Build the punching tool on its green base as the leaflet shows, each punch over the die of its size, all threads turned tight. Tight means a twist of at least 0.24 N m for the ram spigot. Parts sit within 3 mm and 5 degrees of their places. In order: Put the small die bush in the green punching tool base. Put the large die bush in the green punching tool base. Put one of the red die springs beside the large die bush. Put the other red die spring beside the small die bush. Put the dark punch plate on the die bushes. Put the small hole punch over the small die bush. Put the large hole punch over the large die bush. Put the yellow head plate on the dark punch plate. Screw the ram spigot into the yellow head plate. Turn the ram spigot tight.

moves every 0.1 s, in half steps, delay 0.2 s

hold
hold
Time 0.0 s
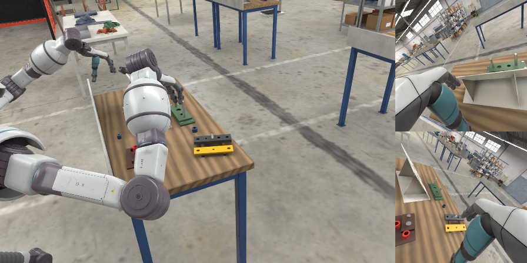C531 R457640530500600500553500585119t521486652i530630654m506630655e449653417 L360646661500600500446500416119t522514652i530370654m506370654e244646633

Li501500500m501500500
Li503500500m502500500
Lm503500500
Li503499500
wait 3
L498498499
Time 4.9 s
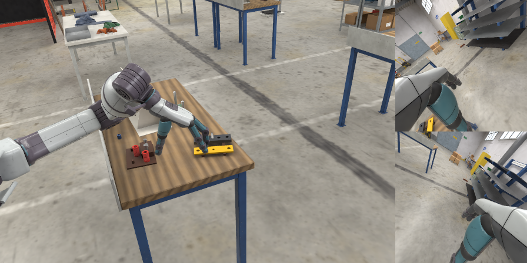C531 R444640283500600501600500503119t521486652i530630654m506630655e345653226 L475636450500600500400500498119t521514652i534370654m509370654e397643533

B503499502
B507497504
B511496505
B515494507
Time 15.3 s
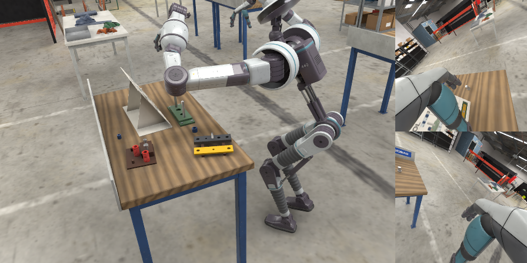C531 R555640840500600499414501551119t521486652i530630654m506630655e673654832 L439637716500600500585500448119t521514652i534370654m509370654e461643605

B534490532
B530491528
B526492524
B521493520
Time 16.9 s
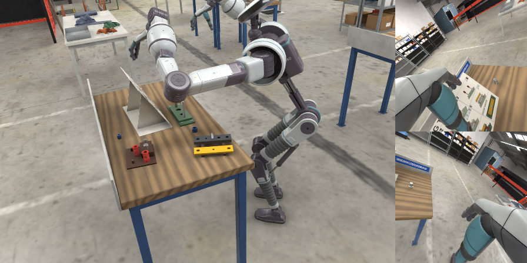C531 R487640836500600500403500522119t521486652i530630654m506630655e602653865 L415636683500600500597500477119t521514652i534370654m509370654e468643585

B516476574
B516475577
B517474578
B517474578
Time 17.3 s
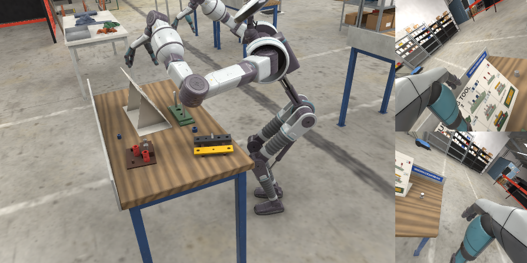C531 R457640820501600500400501503119t521486652i530630654m506630655e559653872 L416636656500600500600500496119t521514652i534370654m509370654e489643569

B516476575
B515477571
B514479564
B512481557
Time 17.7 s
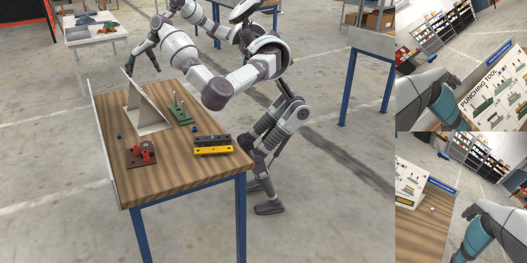C531 R424640792501600500403501478119t521486652i530630654m506630655e514654869 L425636623500600500598500521119t521514652i534370654m509370654e515643558

B510484548
B507488538
B505491526
B503495514
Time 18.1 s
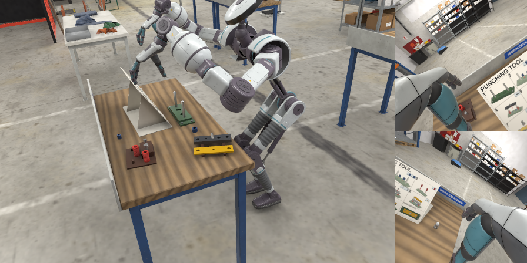C531 R409640774501600500406501465119t521486652i530630654m506630655e485654861 L433637607500600500594500534119t521514652i534370654m509370654e533644554

hold
hold
hold
hold
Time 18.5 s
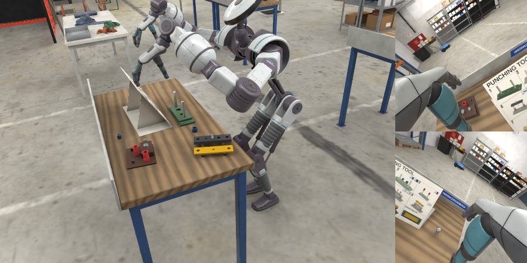C531 R408640772501600500407500464119t521486652i530630654m506630655e481653859 L434636605500600500593500536119t521514652i534370654m509370654e536643554

hold
hold
L489510499500508500500t500497501i500503501m500503500
L480522495500516500500t500494501i500507501m500507500
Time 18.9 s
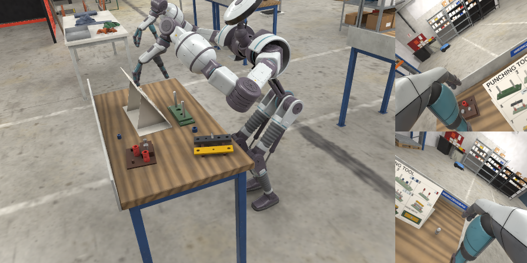C531 R408640772500600500407500464119t521486652i530630654m506630655e481653859 L434636605500600500593500536119t521514652i534370654m509370654e536643554

L466538491500524500500t500491501i500510501m500510500
L456548489500532500500t500490501i500510500m500511500
L451554489500536500500t500489500i500510500m500511500
L449554487501536502500t500489500i500510500m500511500
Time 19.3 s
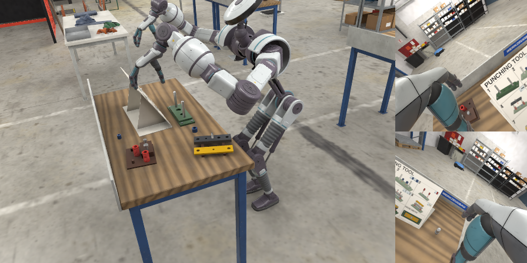C531 R408640772500600500407500464119t521486652i530630654m506630655e481653859 L426645603500600500599500515101t522503653i534382655m509382654e535648554

L449554489501538502500t500489500i500510500m500511500
L451554489500538500500t500490500i500511500m500511500
L451554487502538501500t500489500i500511500m500511500
L449556487502538501500t500490500i500511500m500511500e479526514
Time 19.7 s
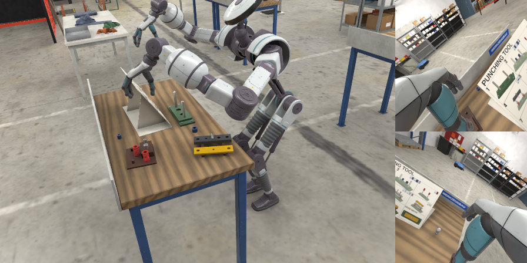C531 R408640772500600500407500464119t521486652i530630654m506630655e481653859 L416655601500600500600499490077t522491653i534393655m509394654e533655556

L449556487501536502500t500491500i500511500m500511500e475520515
L449554489500536500500t500491500i500511500m500511500
L450554491500538500500t500491500i500511500m500511500
L450554491501538502500t500491500i500506500m500505500
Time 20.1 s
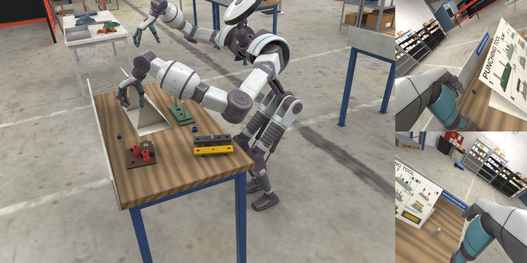C531 R408640772500600500407500464119t521486652i530630654m506630655e481654859 L405667599501600500593499463052t522480653i534407655m509408655e527660560

L451556495501536502500t500490500i500506500m500505500
L452558499500536500500t500498499i500503499
L450560508498530501500t501489497i499509498m500508498
L447566519498522501500t500499500i500502500m500502500
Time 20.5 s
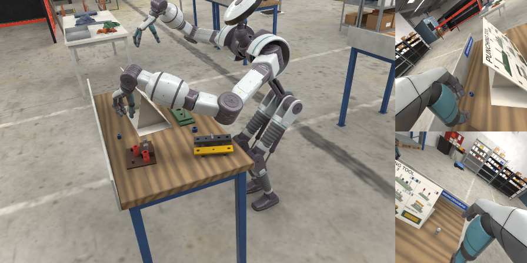C531 R408640772500600500407500464119t521486652i530630654m506630655e481654859 L393681598501600501577500436033t522470653i534416654m509416654e516665567

L447574533498512501500t500498500m500501500
L448578545t500489498i499505499m500506498e463524539
L454576550t499500500i500499500m500499500e468524536
L460568550t499502501e472524535
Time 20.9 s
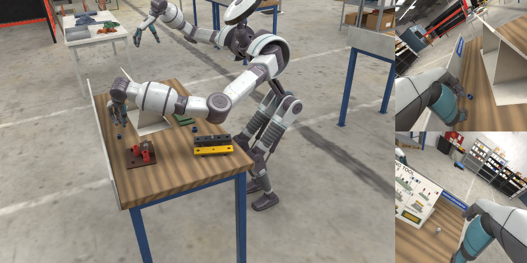C531 R408640772500600500407500464119t521486652i530630654m506630655e481654859 L382697606501600500572499430020t522461652i533421654m509421653e506669577

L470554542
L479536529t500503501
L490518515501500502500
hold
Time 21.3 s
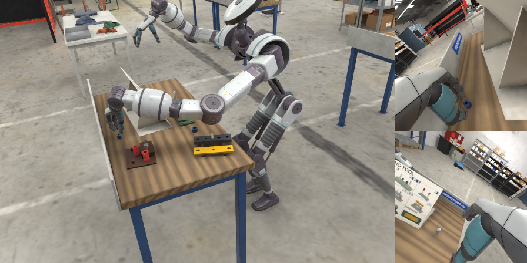C531 R408640772500600500407500464119t521486652i530630654m506630655e481653859 L376707613501600500572499430028t521466653i533418654m509417654e501674584

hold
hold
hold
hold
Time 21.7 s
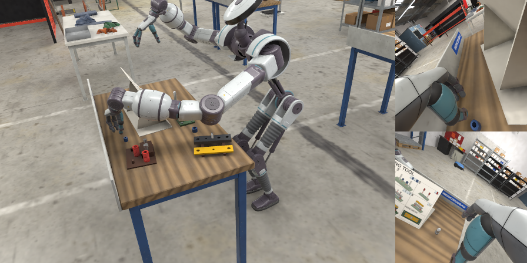C531 R408640772500600500407500464119t521486652i530630654m506630655e481653859 L376707614500600500572500430029t521467653i533418654m509417654e501674584

hold
L512500484
L524500468
L539500452
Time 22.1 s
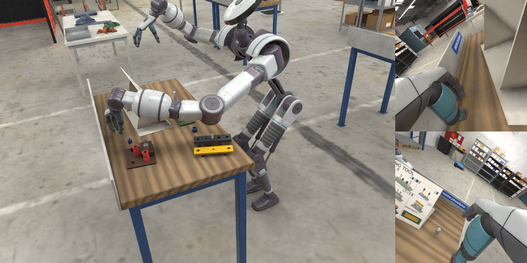C531 R407640772500600500407500464119t521486652i530630654m506630655e481653859 L376707613500600500572500430029t521467653i533418654m509417654e502674583

L546500448
L542500457500496500500
L530500479500492500500
L515500500499484498500e524500481
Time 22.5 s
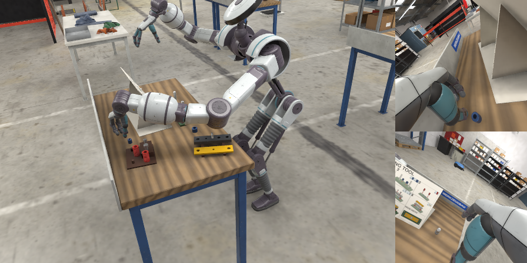C531 R408640772500600500407500463119t521486652i530630654m506630655e481653859 L385707603499600500573500431029t521467653i533418654m509417654e511677575

L502502514501476498500e517500487
L496500516500470500500
L497500513500470500500
L499500511500478500500
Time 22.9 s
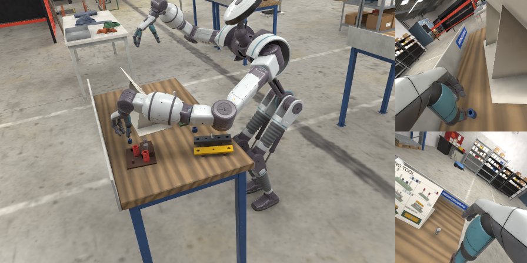C531 R408640772501600500407500464119t521486652i530630654m506630655e481653859 L386707604500600500585500447029t521467653i534418654m509417654e515677572

L498500507501486502500
L499500504501492502500
hold
hold
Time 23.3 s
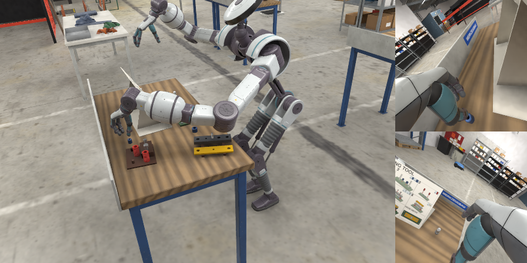C531 R408640772500600500407500464119t521486652i530630654m506630655e481653859 L386707606500600500589500455029t521467653i534418654m509417654e517678571

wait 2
L513500488
L527500478
L534500472
L531500479499498498500
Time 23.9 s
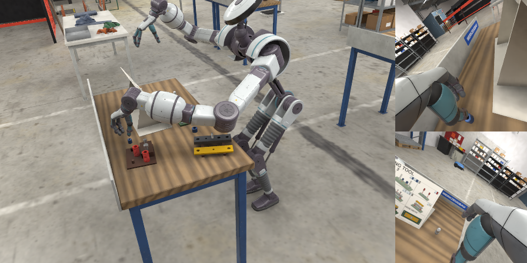C531 R407640772501600500407500464119t521486652i530630654m506630655e481653859 L388707604500600500589500455029t521467653i534418654m509417654e519678569

L518500489499490498500
L504500499500482500500
L497500503500476500500e507494494
L497500505500474500500
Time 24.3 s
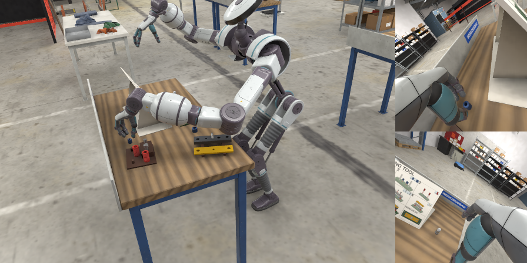C531 R408640772500600500407500464119t521486652i530630654m506630655e481653859 L393707600500600500592500462029t521467653i534418654m509417654e524679566

L499498502500480500500
L501502502500486500500
hold
L498500501
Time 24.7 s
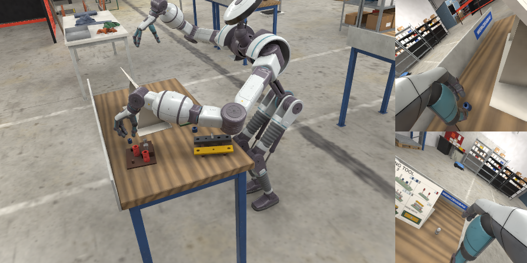C531 R408640772500600500407500464119t521486652i530630654m506630655e481653859 L393707601500600500597500476029t521467653i534418654m509417654e525678566

hold
hold
hold
L500516500
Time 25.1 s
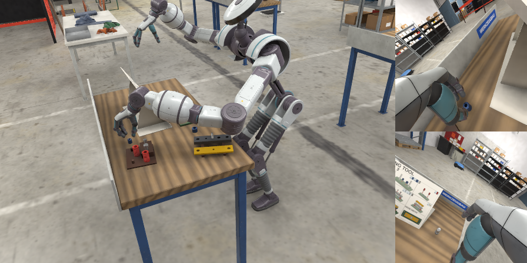C531 R408640772500600500407500464119t521486652i530630654m506630655e481653859 L393707601500600500597500477029t521467653i534418654m509417654e525678566

L498532499
L498536499500498500500
L500528500
L502518501
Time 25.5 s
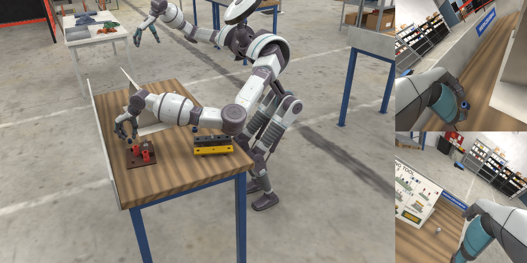C531 R408640772500600500407500464119t521486652i530630654m506630655e481653860 L392713601500600500598500478029t521467653i534418654m509417654e525680566

hold
hold
hold
Lt500498500i500501500m500501500
Lt500495500i500504500m500504500
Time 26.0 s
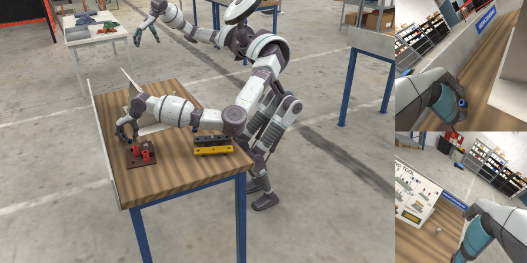C531 R408640772500600500407500464119t521486652i530630654m506630655e481653859 L393714601500600500598500478028t521466653i534418654m509417654e526682566

Lt500495500
Lt500495500i500504500m500504500
Lt500496500i500504500m500504500
Lt500496500i500504500m500504500
Lt500496500i500505500m500504500
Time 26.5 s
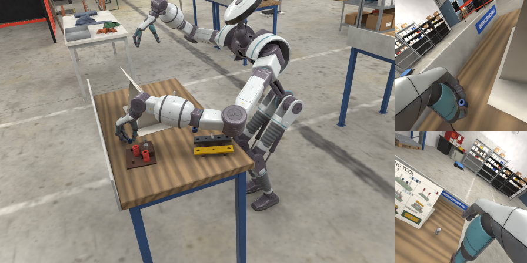C531 R408640772500600500407500464119t521486652i530630654m506630655e481653859 L393714601500600500598500478018t521460653i534423654m509422654e526682566

Lt500501500i500499500m500504500
Lt500497499i500501499m501500500
Lt501492498i499504499m500502499
Lt501488497i499506499
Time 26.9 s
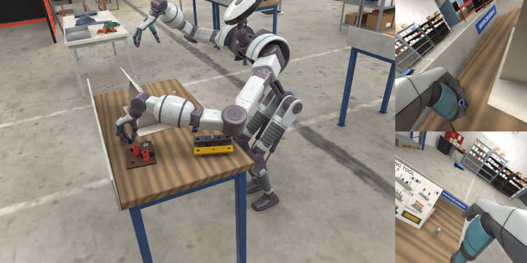C531 R408640772500600500407500464119t521486652i530630654m506630655e481653859 L392714601500600500598500478016t521461654i534424655m509426655e526682566

Li499505499m499504498
L500498500i499506498
L499484498m500505498
L502466491
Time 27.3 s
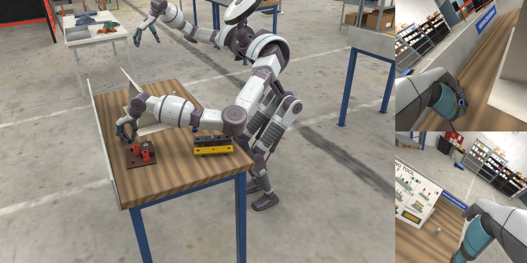C531 R408640772500600500407500464119t521486652i530630654m506630655e481653859 L393714601500600500598500478013t521458653i534425655m509425654e526682566

L510452476m500504499
L517448464
L515456465e514472482
L511470474e511480487
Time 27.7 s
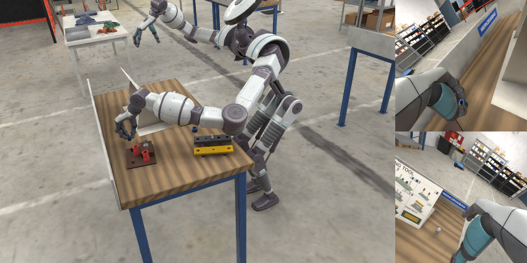C531 R408640772500600500407500463119t521486652i530630654m506630655e481653859 L394705597500600500598500478012t521458653i534425655m509426654e527678564

L507488488
hold
hold
hold
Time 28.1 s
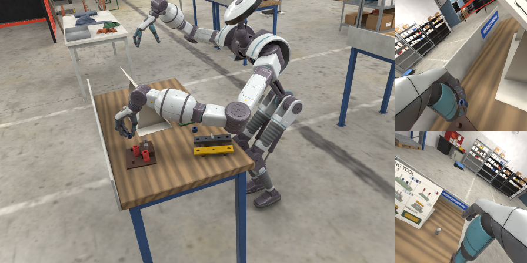C531 R408640772500600500407500464119t521486652i530630654m506630655e481653859 L396701593500600500598500478012t521458653i534425655m509426654e528675562

B499500500
B490501500
B475501500
B461501500
L512486505499500502500 B453501500
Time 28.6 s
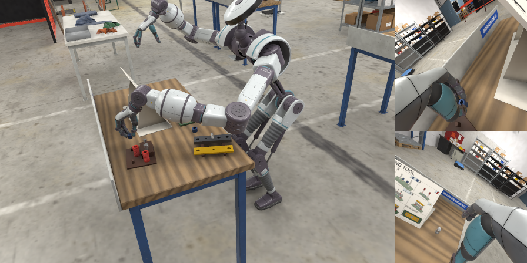C531 R410641773501600500407501463119t521486652i530630654m506630655e485654861 L399703594501600500598499478012t521458653i534425655m509426654e533675564

L509488504t502489497 B453501500
B462501500
B479500500
hold
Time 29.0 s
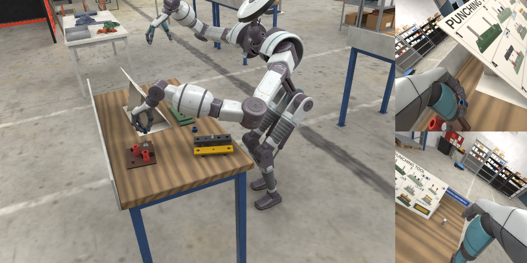C531 R432639781500600500407500464119t521486652i530630654m506630655e504653867 L420700602499600499598501478012t521458653i534425655m509426654e551675570

hold
hold
hold
hold
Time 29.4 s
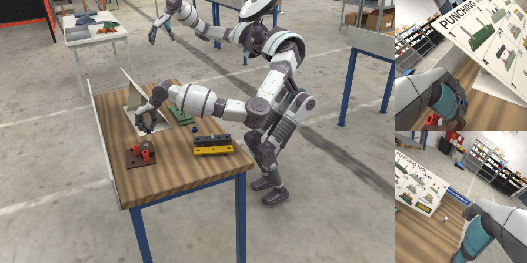C531 R430640780501600500407501463119t521486652i530630654m506630655e505653868 L418703601500600500598500478012t521458653i534425655m509426654e552675571

hold
hold
hold
hold
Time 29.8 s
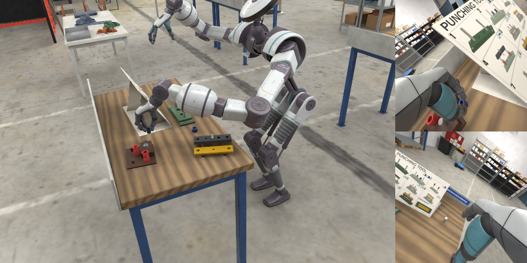C531 R431639781500600500407500464119t521486652i530630654m506630655e505653868 L420701602500600500598500478012t521458653i534425655m509426654e552675571

hold
R501498504500508500500 L502476501500498500500
R498500507500516500500 L505454503500494500500
R496500509500526500500 L511428509500490500500
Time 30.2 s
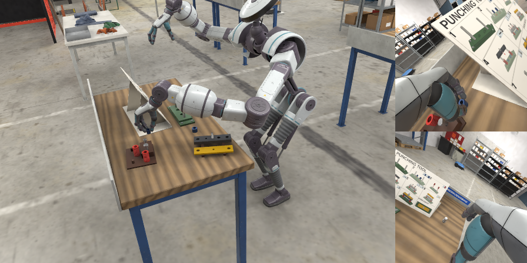C531 R431640781501600500406500466119t521486652i530630654m506630655e505653868 L420700602500600500598500478012t521458653i534425655m509426654e552675571

R495500514500534500500 L526414518500488500500
R495500514500538500500 L543412529500486500500t502488497i499507498m500505498
R495500514500538500500e492492494 L563428541500486500500t503487496e527470478
R496500516501538502500e495484497 L576452551500486500500t503486496i499508498e539476475
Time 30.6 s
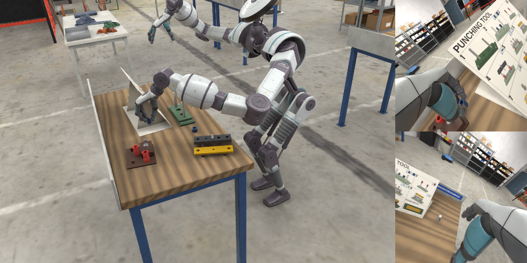C531 R430640784501600499400501492119t521486652i530630654m506630655e503653867 L427681606499600500599501489012t521458653i534425655m509426654e553669568

R496498516502538501500e493480496 L584468558500486500500
R495500514502538499500e490478494 L589480560501486498500t502487496m500506497
R494500514500538500500e493478496 L585486561501486498500
R495502512500532500500e492480494 L571490555501488498500
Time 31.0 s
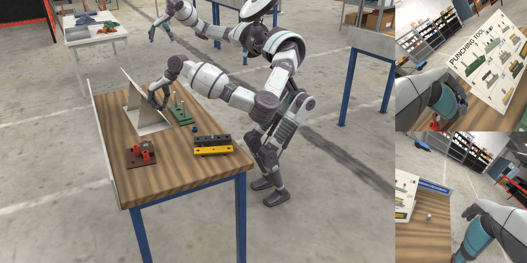C531 R429640787500600499402501521119t521486652i530630654m506630655e502649866 L445675618499600499600501499012t522457653i535425655m509426654e562665563

R497500511502526499500e492480494 L557490549501490498500
R496500509502524499500e498476501 L548492547501492498500
R496500507500522500500e503468503 L539492543501492498500
R498500507500518500500e506466507 L530492540501494498500
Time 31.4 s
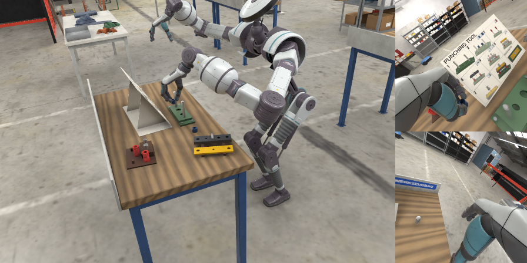C531 R428640789500600499409501540119t521486652i530630654m506630655e501644865 L458672629499600500600501507012t522458653i535425655m509426654e565664561

R498500507500516500500e508466506 L523492539499494498500e490498501
R498502507500516500500e509468504 L521492540499494498500m499505498e479500508
R498502507500516500500e509468504 L519492540499494498500t501490497i498506498m499503499e485502504
R497500505500516500500e507466502 L511494540499494498500t502489497i498507498m499504499e468498513
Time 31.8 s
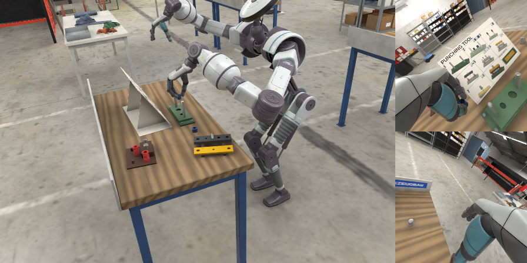C531 R428640791501600499415501552119t521486652i530630654m506630655e502637866 L463671637499600500599501512012t522457653i535425655m509426654e563664563

R497500505500514500500e509466502 L502494543499494498500t502488496m500504498e459496518
R498500507500516500500e509466502 L494498545499494498500t502487496i498508497m500505498e454498521
R498498507500516500500e508462500 L491494544500496500500
R497502505500516500500e506466498 L495502543500496500500
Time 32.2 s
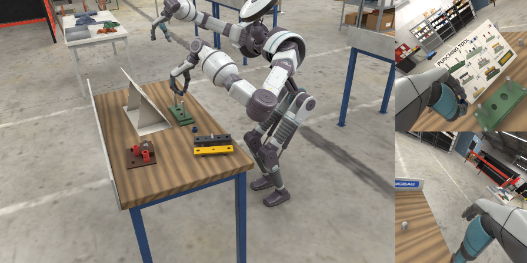C531 R427640792500600499421501562119t521486652i530630654m506630655e504630867 L464670646500600500599500517012t522457653i534425655m509426654e555663566

R497500505500518500500e505462496 L494516539500494500500
R498500507500520500500e507458496 L491532536500492500500
R496500507500520500500e507460496 L489542534500492500500
R495500505500518500500e505464495 L488552532500492500500
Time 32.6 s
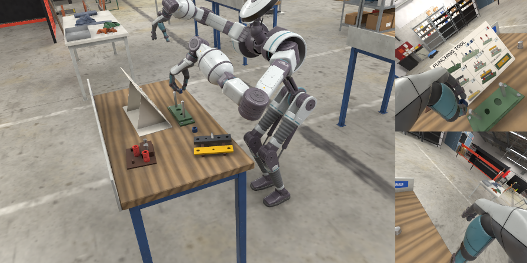C531 R427640793500600499429501571119t521486652i530630654m506630655e506622866 L462673654500600500598500521012t522457653i534425655m508426654e547665571

R497502503500510500500 L491576527500490500500
L495582520500488500500
L499550511
R500498500
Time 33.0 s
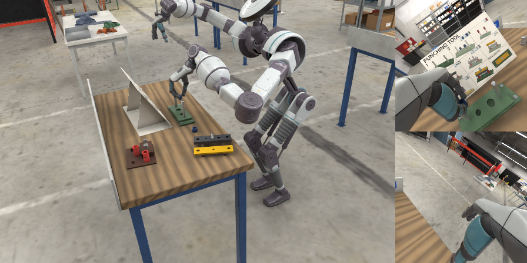C531 R426640794500600499436501577119t521486652i530630654m506630655e506617866 L461688660501600500596499528012t522457653i534425655m508426654e544673575

hold
hold
L498516501500498500500
L498536501500496500500
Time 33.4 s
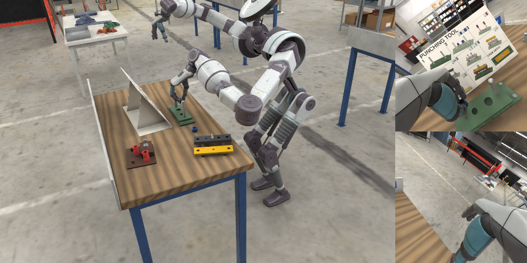C531 R426640794500600499435501576119t521486652i530630654m506630655e506617866 L461690660500600500596500529012t522457653i534425655m508426654e544674575

L499554502500494500500e507522502
L499560502501492502500e511526501
L499552502501492502500
L499536502
